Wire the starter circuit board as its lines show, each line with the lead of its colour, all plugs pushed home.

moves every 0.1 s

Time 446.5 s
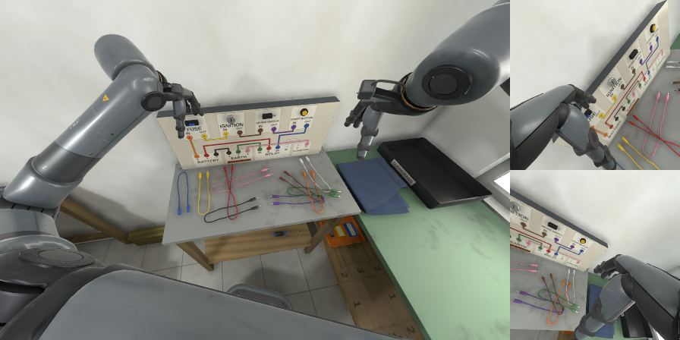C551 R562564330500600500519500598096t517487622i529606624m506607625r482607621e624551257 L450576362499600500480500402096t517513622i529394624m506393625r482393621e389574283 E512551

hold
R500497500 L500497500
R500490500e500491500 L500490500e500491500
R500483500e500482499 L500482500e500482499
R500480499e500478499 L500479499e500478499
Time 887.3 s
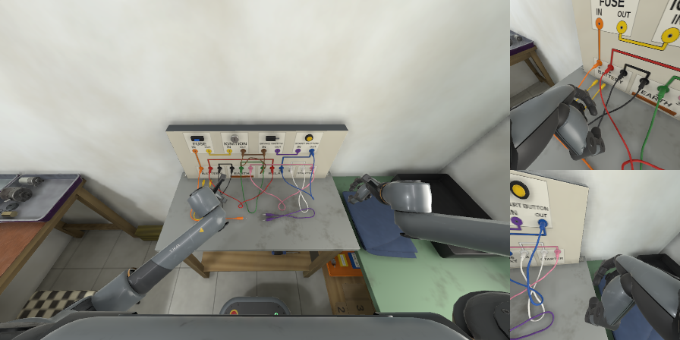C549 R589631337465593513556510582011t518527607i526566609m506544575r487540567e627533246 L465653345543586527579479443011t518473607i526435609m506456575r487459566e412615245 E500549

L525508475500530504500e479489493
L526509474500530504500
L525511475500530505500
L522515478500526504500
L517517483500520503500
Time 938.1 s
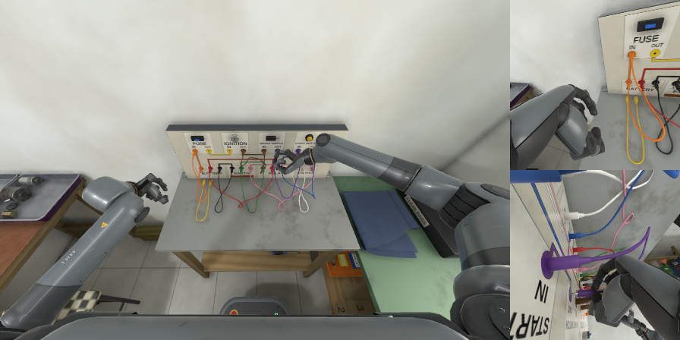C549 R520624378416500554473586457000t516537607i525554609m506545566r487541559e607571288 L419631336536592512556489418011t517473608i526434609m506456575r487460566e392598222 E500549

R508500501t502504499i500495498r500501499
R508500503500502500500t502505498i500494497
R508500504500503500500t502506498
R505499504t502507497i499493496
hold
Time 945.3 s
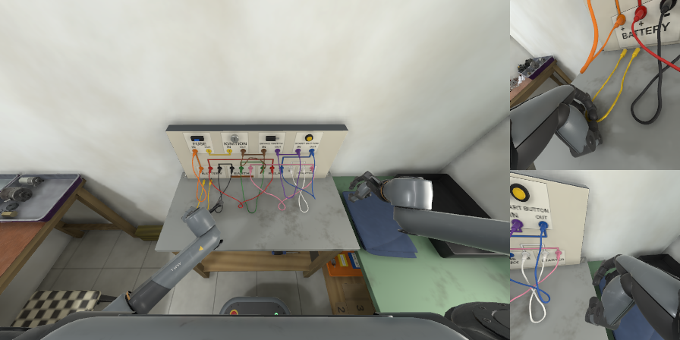C549 R589630338464592512555511582010t518528608i526566609m506544575r487540567e628534245 L442674330509599509584497446000t518462604i525446605m506456571r487460563e414617234 E500549

Lt499501502i500500502m500500497r500500497
Lt499502502i500499502m500500497r500500497
L500503499t500500501i500502501m500500497r500500497
R500500501 Lt500499500i500503500m500500497
Lt500498500m500500497r500499498
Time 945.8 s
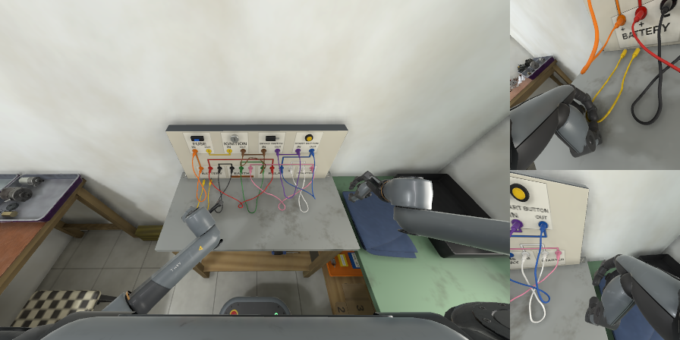C549 R589630338464592512555511582010t518528608i526566609m506544575r487540567e628534245 L442674331510599508584497446000t518462605i525447606m506456566r487460559e414617234 E500549

Li500503500m500500497
Lt500497500m500499498r500499499
Lr500499499
hold
Li500503499r500499499
Lt500497499
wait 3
L501501498
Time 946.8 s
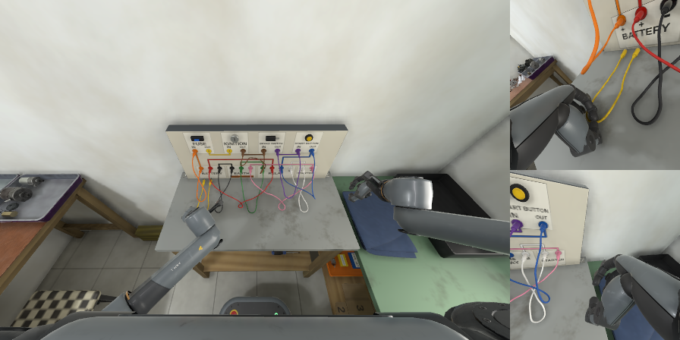C549 R589630338464592512555511582010t518528608i526566609m506544575r487540567e628534245 L442674330510599508584496446000t518462606i524447607m506455564r486457557e414617234 E500549

L501496496499501500500
L500490494499503499500t500496499i500504499e493496496
L500484492500505499500e488493493
L501478487502511496500
L502474482503518493500t500498500i500502500
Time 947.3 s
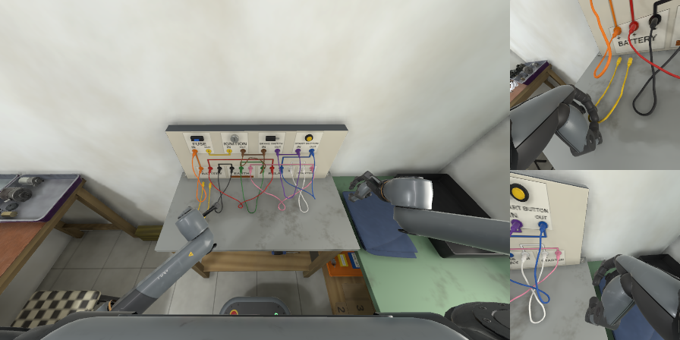C549 R589631338464592512555511582010t518528608i526566609m506544575r487540567e627534245 L443666325515599507576493435000t518462607i524448608m506455564r486457557e409614229 E500549

L504469479504524490500i500501500m500500501r500500501
L506465478505527488500i500502499m500500502r500501502e460461470
L507461484504528488500t500496498i500503498e458455482
L508457491502528488500i500504498m500501500r500500501
L509455498500527489500t500495498m500500499r500499499
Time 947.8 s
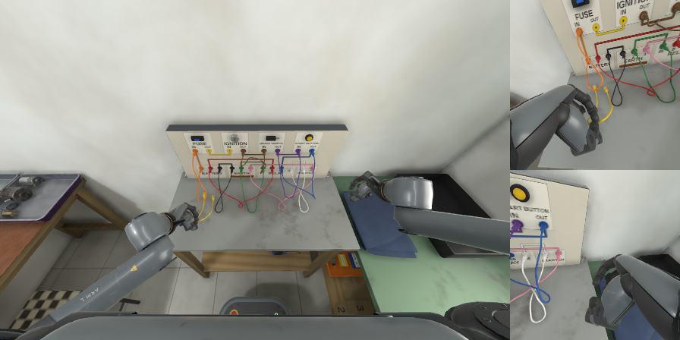C549 R589630338464592512555511583010t518528608i526566609m506544575r487540567e628534245 L448644317538593499532486406000t518462607i524448608m506456565r487458558e388592218 E500549

L510455503499526491500i500505497
L511455507498524492500t500494497m500499499
L511455509498523492500r500500499
L510455510498523492500m500500499
L510455511497522493500
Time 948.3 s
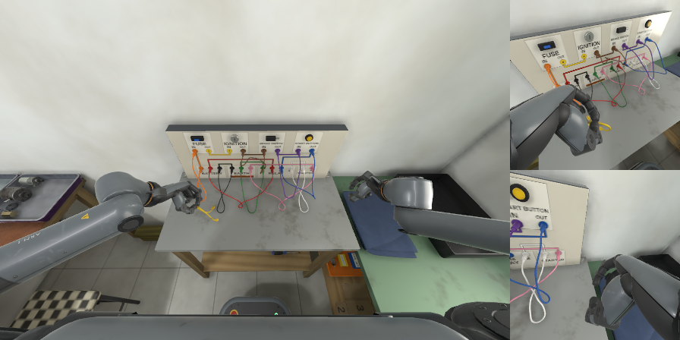C549 R589630338464592512555511582010t518528608i526566609m506544575r487540567e628534245 L454620319545586476484482403000t518462607i524448608m506455564r486457557e375566232 E500549

L509459510497520494500
L508464509497518495500
L506472507497514496500
L504479504498510497500t500495498i500505498
L502489502499505498500t500497499i500503499
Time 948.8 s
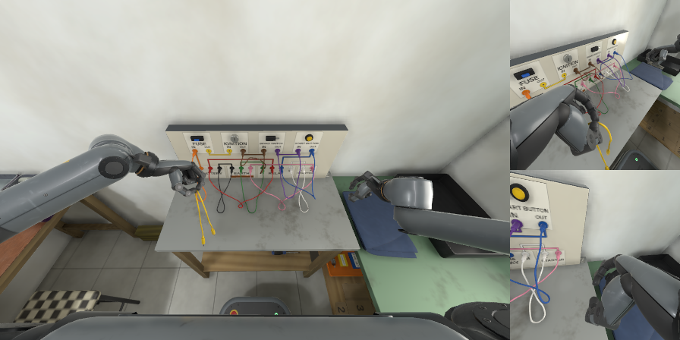C549 R589630338464592512555511582010t518528608i526566609m506544575r487540567e628534245 L458604322543581461457480412000t518462608i524448608m506455563r486457557e374562244 E500549

Lt500498499i500502499m500500502r500501501
L500500500499500500500i500502499m500501503r500501502
hold
Lr500500502
Lm500500501
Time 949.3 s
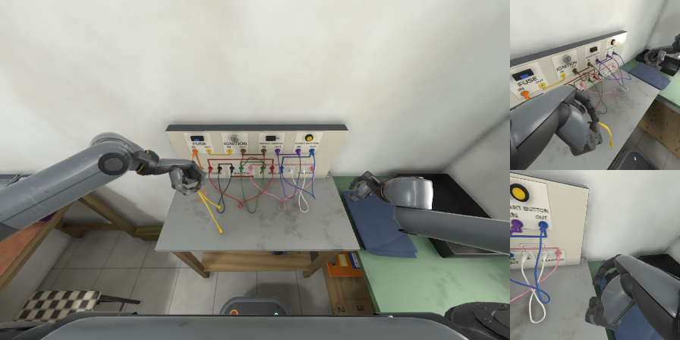C549 R589630338464592512555511582010t518528608i526566609m506544575r487540567e628534245 L458604322543581460457479412000t518462608i524448609m506456566r487458559e375563245 E500549

Lm500500501
hold
hold
hold
hold
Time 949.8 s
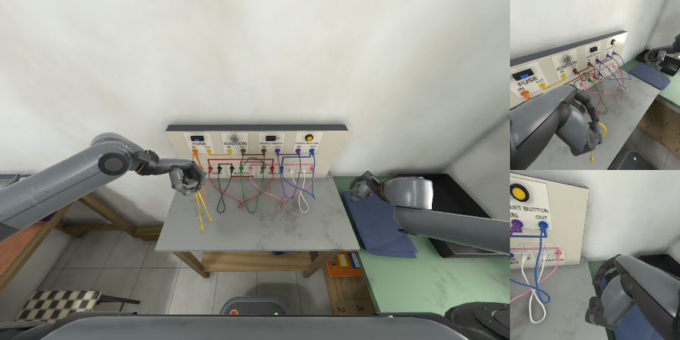C549 R589630338464592512555511582010t518528608i526566609m506544575r487540567e628534245 L458604322543581460457479412000t518462608i524448609m506456567r487458559e375563245 E500549

hold
hold
hold
hold
hold
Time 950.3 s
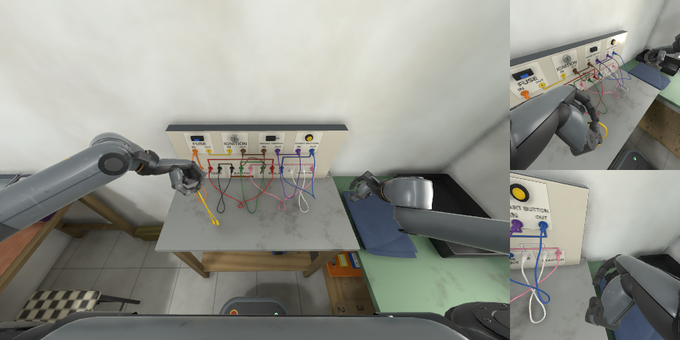C549 R589630338464592512555511582010t518528608i526566609m506544575r487540567e628534245 L458604322543581460457479412000t518462608i524448609m506456567r487458559e375563245 E500549

hold
hold
hold
hold
hold
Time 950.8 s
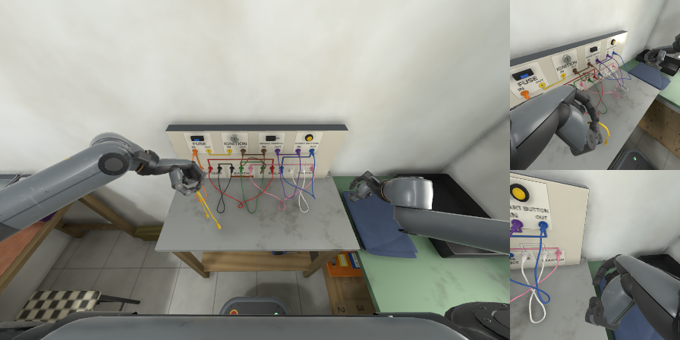C549 R589630338464592512555511582010t518528608i526566609m506544575r487540567e628534245 L458604322543581460457479412000t518462608i524448609m506456567r487458559e375563245 E500549

hold
hold
hold
hold
hold
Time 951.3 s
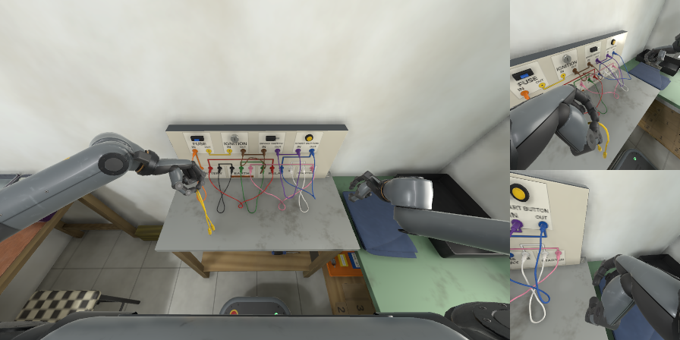C549 R589630338464592512555511582010t518528608i526566609m506544575r487540567e628534245 L458604322543581460457479412000t518462608i524448609m506456567r487458559e375563245 E500549

hold
hold
hold
hold
hold
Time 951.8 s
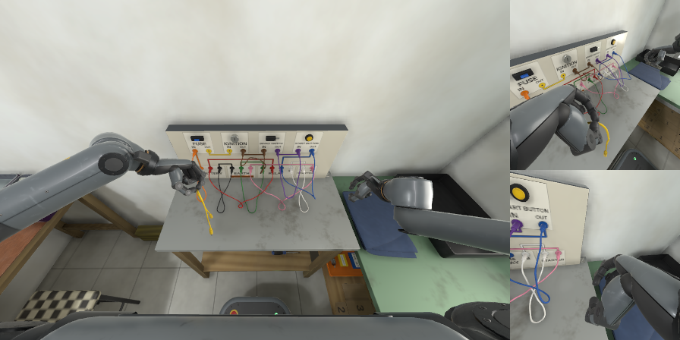C549 R589630338464592512555511582010t518528608i526566609m506544575r487540567e628534245 L458604322543581460457479412000t518462608i524448609m506456567r487458559e375563245 E500549

hold
hold
hold
hold
hold
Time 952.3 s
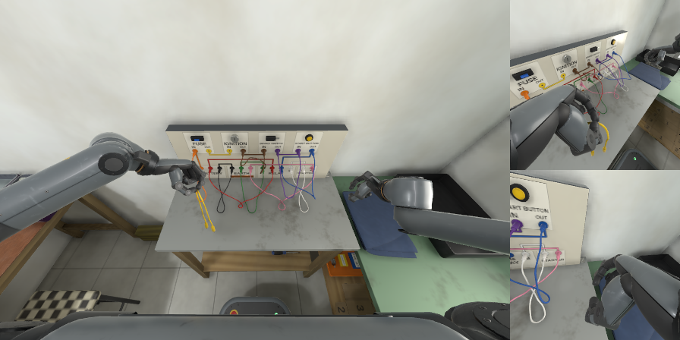C549 R589630338464592512555511582010t518528608i526566609m506544575r487540567e628534245 L458604322543581460457479412000t518462608i524448609m506456567r487458559e375563245 E500549

hold
hold
hold
hold
hold
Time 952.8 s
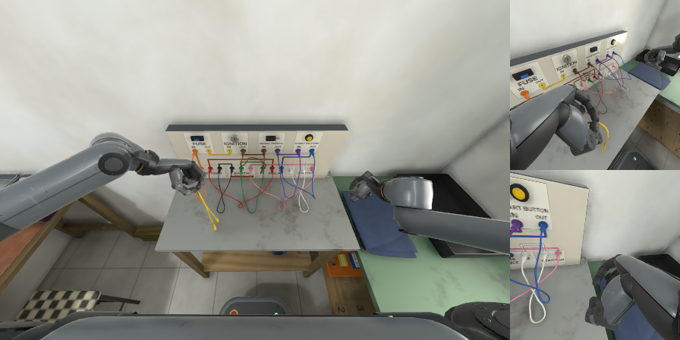C549 R589630338464592512555511582010t518528608i526566609m506544575r487540567e628534245 L458604322543581460457479412000t518462608i524448609m506456567r487458559e375563245 E500549

hold
hold
hold
hold
hold
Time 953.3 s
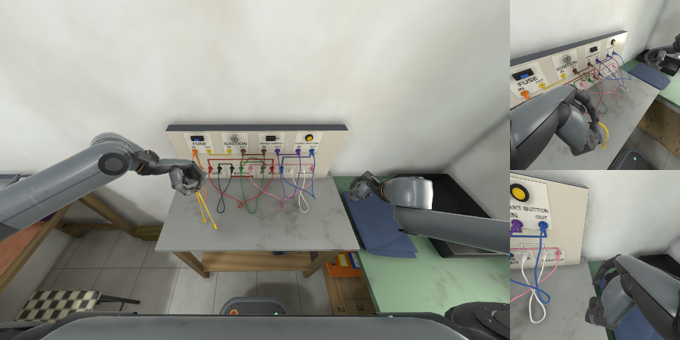C549 R589630338464592512555511582010t518528608i526566609m506544575r487540567e628534245 L458604322543581460457479412000t518462608i524448609m506456567r487458559e375563245 E500549

hold
hold
hold
hold
hold
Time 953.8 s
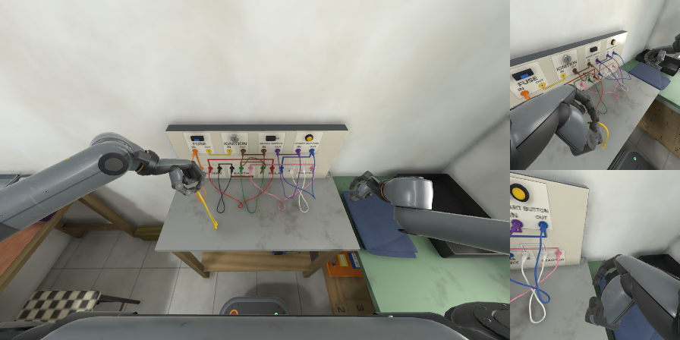C549 R589630338464592512555511582010t518528608i526566609m506544575r487540567e628534245 L458604322543581460457479412000t518462608i524448609m506456567r487458559e375563245 E500549

hold
hold
hold
hold
hold
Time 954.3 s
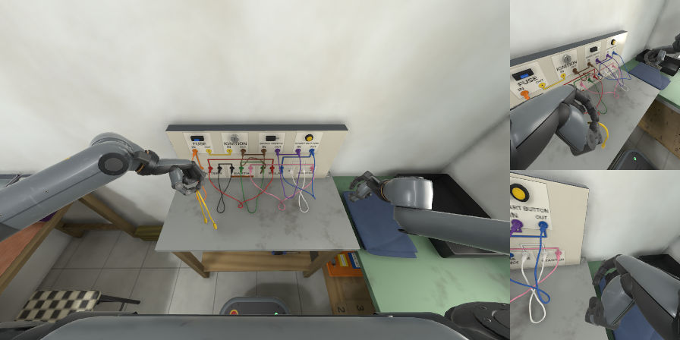C549 R589630338464592512555511582010t518528608i526566609m506544575r487540567e628534245 L458604322543581460457479412000t518462608i524448609m506456567r487458559e375563245 E500549

hold
hold
hold
hold
hold
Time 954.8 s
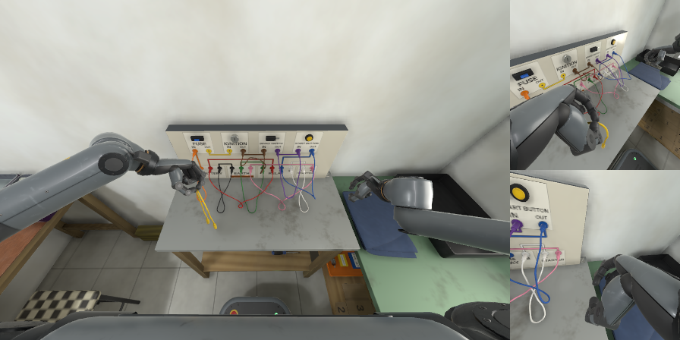C549 R589630338464592512555511582010t518528608i526566609m506544575r487540567e628534245 L458604322543581460457479412000t518462608i524448609m506456567r487458559e375563245 E500549

hold
hold
hold
hold
hold
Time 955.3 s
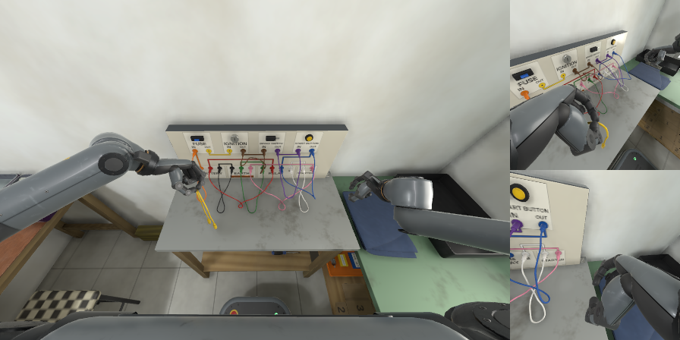C549 R589630338464592512555511582010t518528608i526566609m506544575r487540567e628534245 L458604322543581460457479412000t518462608i524448609m506456567r487458559e375563245 E500549

hold
hold
hold
hold
hold
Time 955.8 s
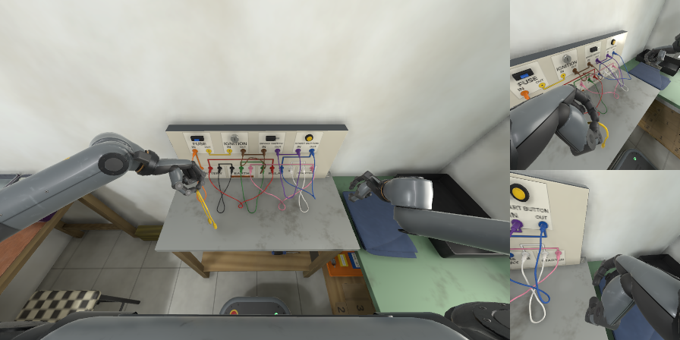C549 R589630338464592512555511582010t518528608i526566609m506544575r487540567e628534245 L458604322543581460457479412000t518462608i524448609m506456567r487458559e375563245 E500549

hold
L506499502501500501500
L513499504503499502500
L518498507504498504500
L521498509504498505500
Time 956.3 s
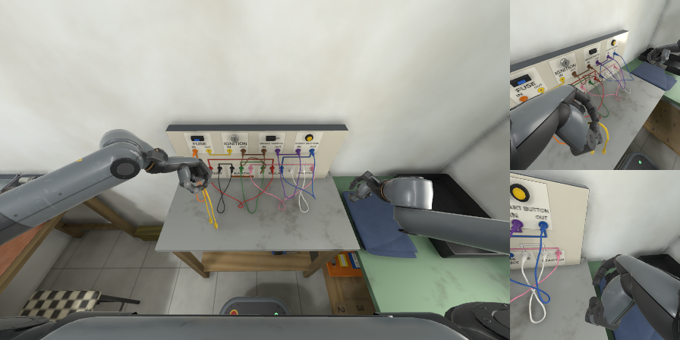C549 R589630338464592512555511582010t518528608i526566609m506544575r487540567e628534245 L464603324540584464460481411000t518462608i524448609m506456567r487458559e375564249 E500549

L524501510505498506500
L526504511506497506500
L526505511506497506500t500497498i500503498
L524506510506497506500t500496498
L514512506505498505500t500497498m500500499
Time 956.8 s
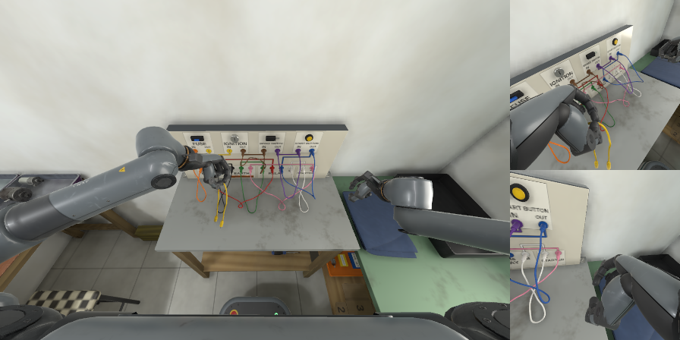C549 R589630338464592512555511582010t518528608i526566609m506544575r487540567e628534245 L476606331531592475466486407000t518462608i524448609m506456567r487458559e381572263 E500549

L501519501504498504500t500497499i500503499
L487526496m500499500
L477529490502499501500m500500501
L467529485
L461528482
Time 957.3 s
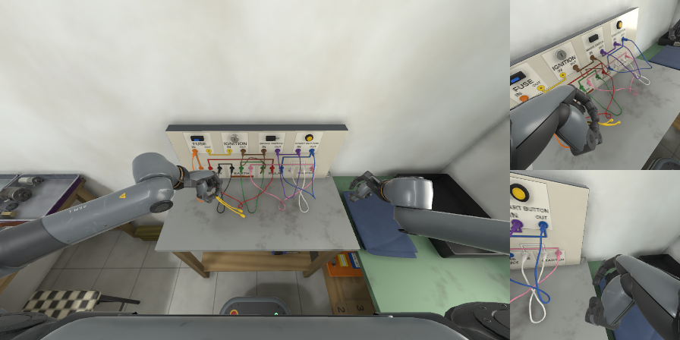C549 R589630338464592512555511582010t518528608i526566609m506544575r487540567e628534245 L465621326528593479468488406000t518462608i524449609m506456567r487458559e378571253 E500549

L461530482t500496498
L464534483i500503498m500500499
L467537484t500495497i500504497r500500499
L468540486t500494497m500499498r500500498
L471542487500499500500i500505497m500499498r500499498
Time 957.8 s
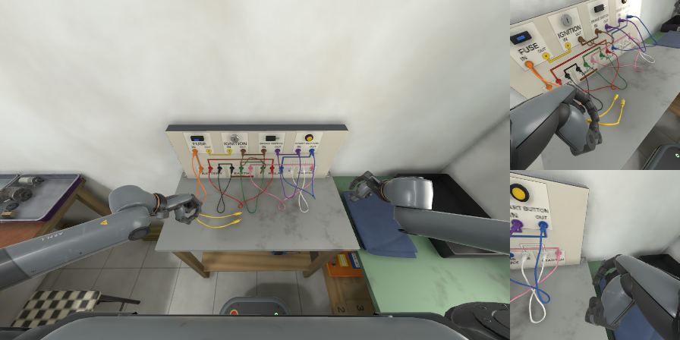C549 R589630338464592512555511582010t518528608i526566609m506544575r487540567e628534245 L446642317528593478468488406000t517461608i524449609m506455566r487458558e374561238 E500549

L474543487t501493497i500506497m500499498r500499498
L477545488m500500498
L479546490
L484543492
L489536495
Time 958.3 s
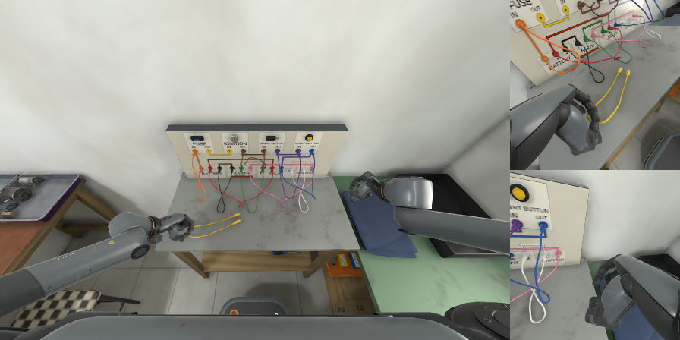C549 R589630338464592512555511582010t518528608i526566609m506544575r487540567e628534245 L435666312529593478468488406000t517461608i524449609m506455564r486457557e375569233 E500549

L493526497
L496517498
L498508499t501495497i500504497
L499502500t500497498i500503498m500500501r500500501
Lm500500502r500501502
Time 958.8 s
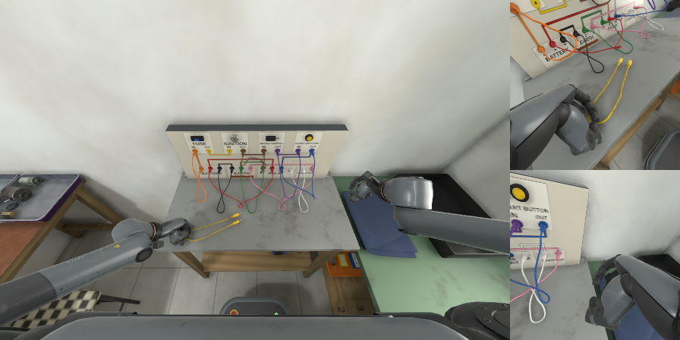C549 R589630338464592512555511582010t518528608i526566609m506544575r487540567e628534245 L433672311529593479469488406000t517461608i524449609m506455564r486457557e377574233 E500549

Lm500501503
Lr500501502
hold
Lm500500501
Lr500500501
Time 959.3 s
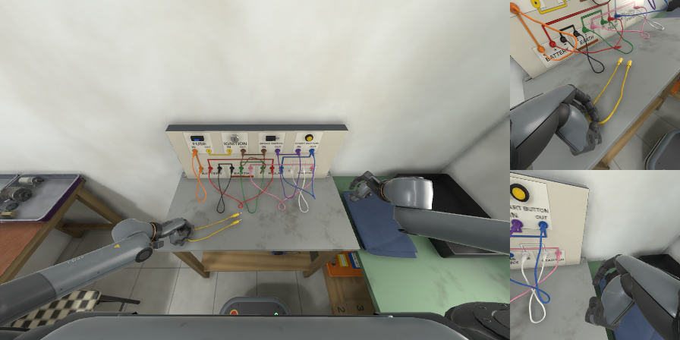C549 R589630338464592512555511582010t518528608i526566609m506544575r487540567e628534245 L433672311529593479469488406000t517462608i524449609m506456567r487458559e377574233 E500549

Lt500500499i500499500m500500502r500501502
Lt500506499i501491500m500500505r500501505
Lt500510500i501487500m500500507r500501506
Lt500510501i501488501
Lt500506500m500500503r500500503
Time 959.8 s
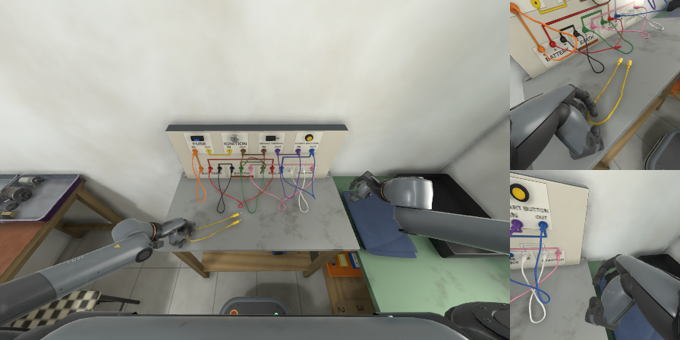C549 R589630338464592512555511582010t518528608i526566609m506544575r487540567e628534245 L433672311529593478469488406008t517471608i525436609m506456574r487460566e377574233 E500549

Li500497500r500500501
Lt500501500
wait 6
L500499500
L500496500
L500492500
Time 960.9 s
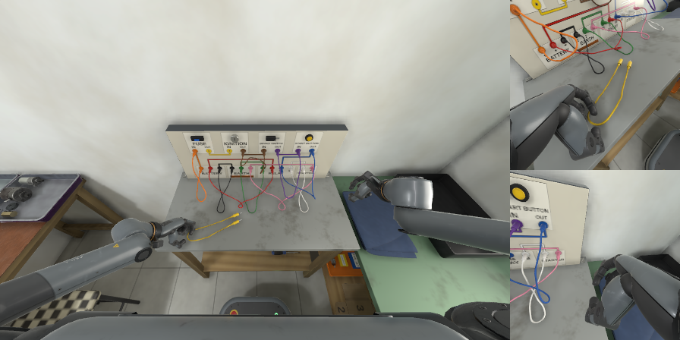C549 R589630338464592512555511582010t518528608i526566609m506544575r487540567e628534245 L433671311529593479469488406011t517472608i526435609m506456575r487460567e377573233 E500549

L501486500
L503481501500498500500
L509477504499493500500
L517475507498487500500
L527482511497480500500
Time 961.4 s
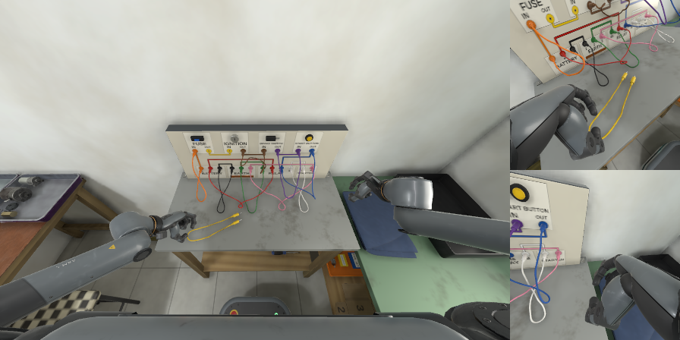C549 R589630338464592512555511582010t518528608i526566609m506544575r487540567e628534245 L439660313531593481483486402011t517472608i526435609m506456575r487460567e377572229 E500549

L533490515497475500500
L536495517497473499500e533559492
L538497518497472499500e539556501
L538499517497472499500
L537500517497473499500
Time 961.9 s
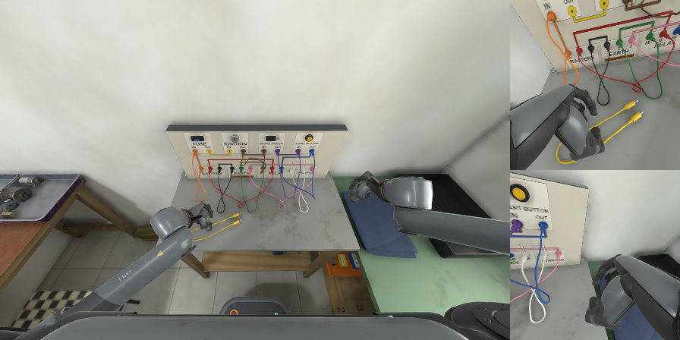C549 R589631338464592512555511582010t518528608i526566609m506544575r487540567e628534245 L459658323540592495534480408011t517472608i526435609m506456575r487460567e395603226 E500549

L537502517498473498500
L537503516498473498500
L532508513498477499500
L526513510499483499500
L514516506500490499500e518507507
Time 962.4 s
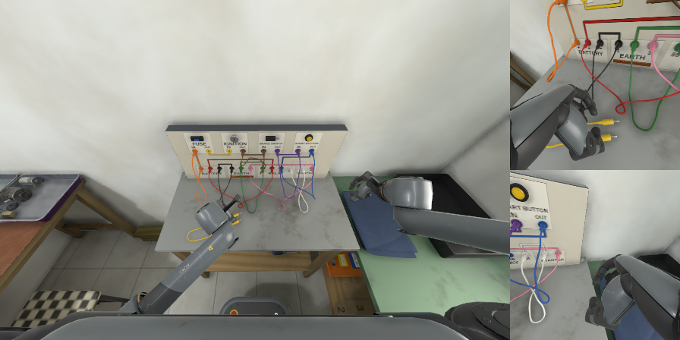C549 R589631338464592512555511582010t518528608i526566609m506544575r487540567e627534245 L476662331542590509567476430011t517472608i526435609m506456575r487460567e421619234 E500549

L505515502
L500509500
hold
L499500499500500500500
hold
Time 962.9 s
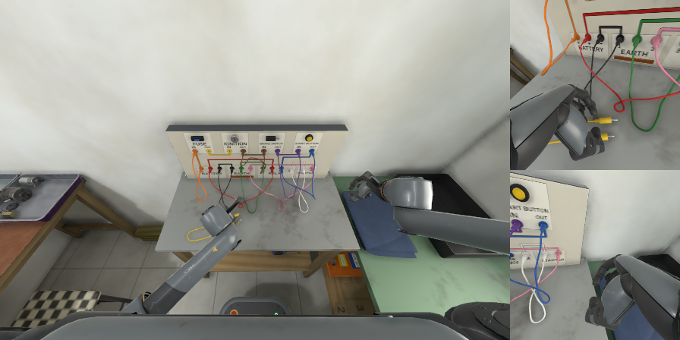C549 R589631338464592512555511582010t518528608i526566609m506544575r487540567e628534245 L476665331542590510569476431011t517472608i526435609m506456575r487460567e422620234 E500549

L500500500
hold
L499502501t500498500i500502500
L498505503t501497499i500502499r500500499
L498511505t500498500i500502500r500501500
L497518506t500500499r500500501
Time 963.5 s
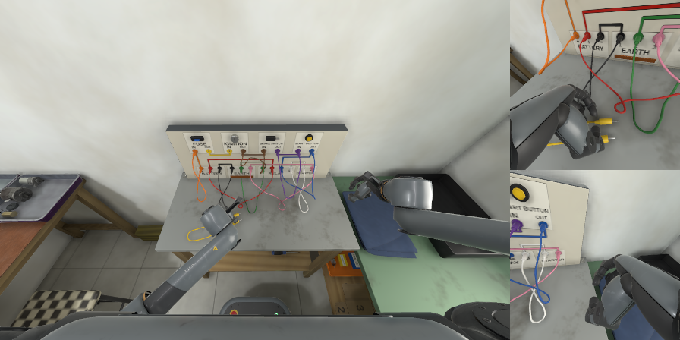C549 R589631338464592512555511582010t518528608i526566609m506544575r487540567e628534245 L476668333542590510569476431008t518470607i525436608m506456575r487460566e422620235 E500549

L497519506t500499499i500502499m500500499r500500499
L498513503t500500501i500502500m500500501r500499500
L500506501t500501500i500501500m500500501
L500505499t500498500i500502500m500500499r500500499
Lt501495498i500504499m500500497r500500497
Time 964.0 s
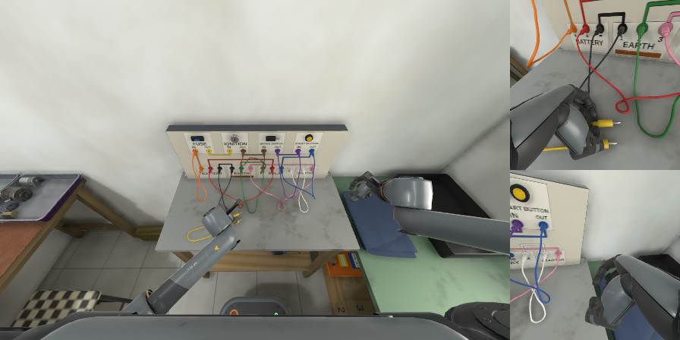C549 R589630338464592512555511583010t518528608i526566609m506544575r487540567e628535245 L475673335542590511569477431006t517470607i525439608m506456575r487459566e423620236 E500549

hold
L501505498t500496499i499504499m500500497r500500497
Lt499502501i500497502m500500502r500500503
Lt499503502m500500503
Lt499504502i501495503
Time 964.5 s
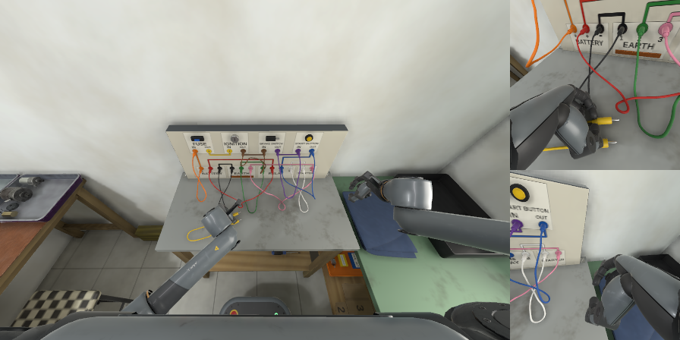C549 R589631338464592512555511582010t518528608i526566609m506544575r487540567e628535245 L475673335542590511569477431003t518467607i525441607m506456574r487460566e423620236 E500549

Lt499503502i500496503r500500501
L500505499i500496503
hold
Li500496503
hold
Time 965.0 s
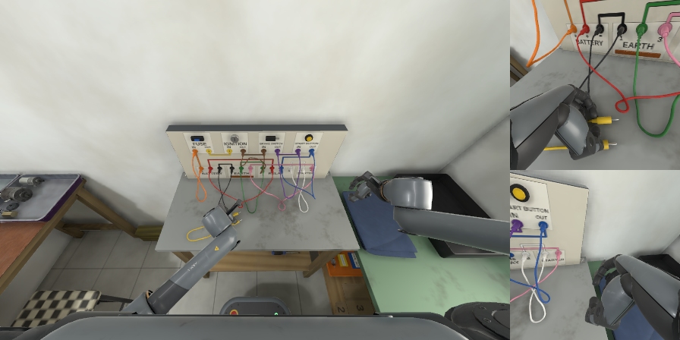C549 R589630338464592512555511582010t518528608i526566609m506544575r487540567e628535245 L475673335542590511569477431006t517470609i525440608m506456575r487459567e423620236 E500549

Lt500499499i500495503
Lt500495499i500501502
Lt500494499i499503501
L500505500i499504501
Lt500496500i499504501
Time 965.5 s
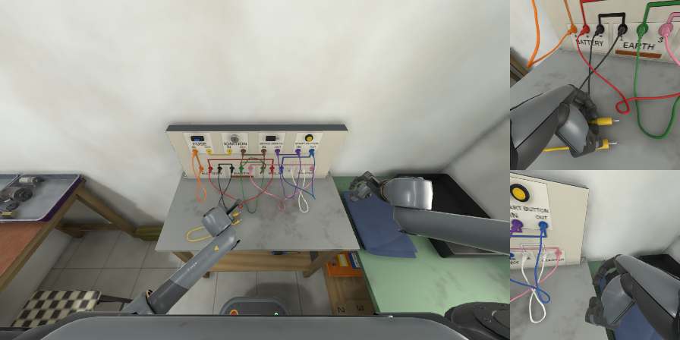C549 R589631338464592512555511582010t518528608i526566609m506544575r487540567e628535245 L475673335542590511569477431000t517465608i525443608m506456575r487459567e423620236 E500549

L501505498t500497500i500504501
Lt500499499i500501499
Lt501494496i500505497m500500498r500500498
Lt501490495i499508496m500500497r500500497
Li499509496
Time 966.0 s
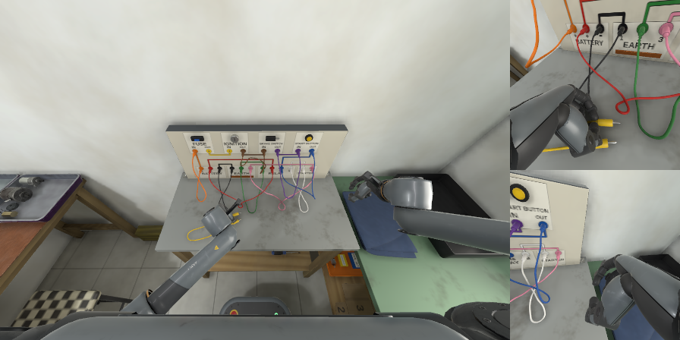C549 R589631338464592512555511582010t518528608i526566609m506544575r487540567e628535245 L475673335542590511569477431000t517463607i525446608m506456573r487459565e423620236 E500549

Lm500500497r500500497
Lt501492496m500500497r500500497
L500505499m500500497
L500504499t502491496m500500497r500500497
L500501498
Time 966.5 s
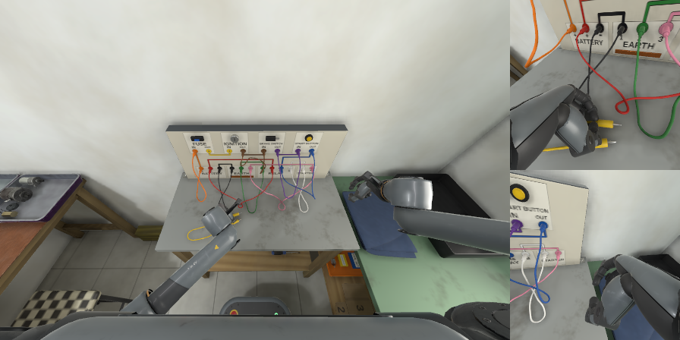C549 R589630338464592512555511582010t518528608i526566609m506544575r487540567e628534245 L475673335542590511569476431000t517463607i524448608m506456569r487459561e423620236 E500549

L499498498m500500497r500500497
L498494497
L497490496t502493497m500500497r500499498
L496490492t502496498i500504498e492497494
L495491488t501497499i500503499m500499498r500499499
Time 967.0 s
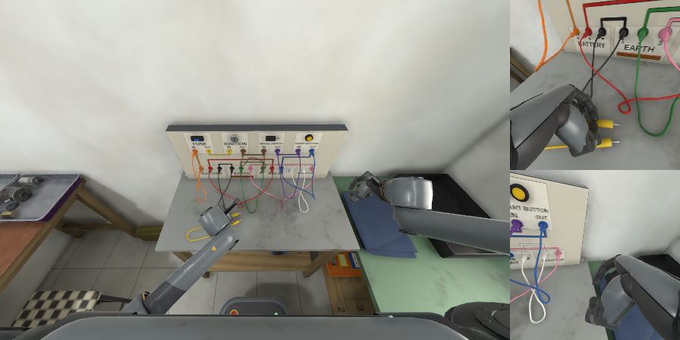C549 R589630338464592512555511582010t518528608i526566609m506544575r487540567e628534245 L473670332542590510569476431000t517462607i524447608m506456565r487459558e421619234 E500549

L495494489r500499499
L497495493m500499500r500499500
Lm500500501
L500500499
hold
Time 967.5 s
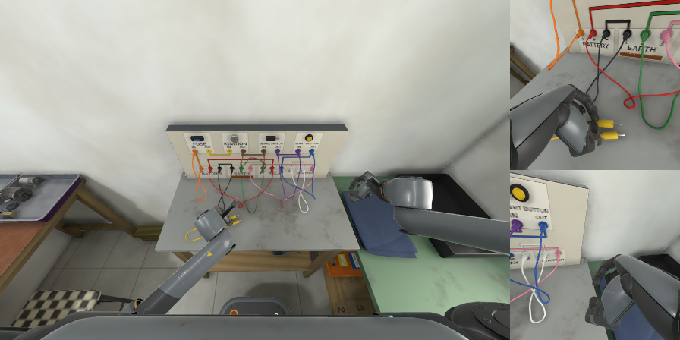C549 R589631338464592512555511582010t518528608i526566609m506544575r487540567e628534245 L472668329542590510569476431000t516463607i524447609m506455564r486457557e420619231 E500549

L499500500
hold
hold
L500499500
L500493500
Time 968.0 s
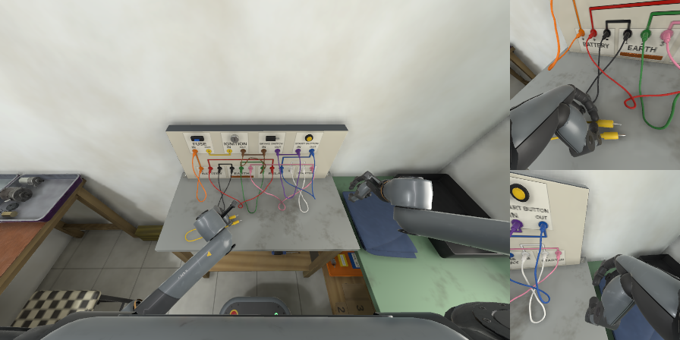C549 R589631338464592512555511582010t518528608i526566609m506544575r487540567e628534245 L472667329542590510569476431000t516463607i524447609m506455565r486457557e419619231 E500549

L499486502500499499500
L497479506500494499500
L494474512501488499500
L489471520502481499500e515506513
L486469525503476499500e520507520
